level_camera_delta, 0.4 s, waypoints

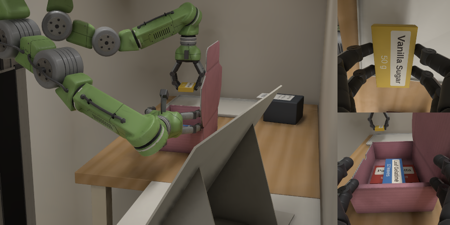R 18 365 1342, 27 10 96, 96 0 -27, 112, tips 18 -65 147, 18 64 147, -18 64 146, -18 -64 146. L 70 380 1848, 0 100 0, 98 0 -17, 50, tips 19 33 146, 18 -33 146, -18 -33 146, -18 33 146. Base. Camera 464, 0 25 97, 100 0 0

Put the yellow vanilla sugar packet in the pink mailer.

R498506501499501500501t500501500i500500500m500500500r500499501 L510490410500499500486t500489498i500516496m500516497r500484496 B500500500
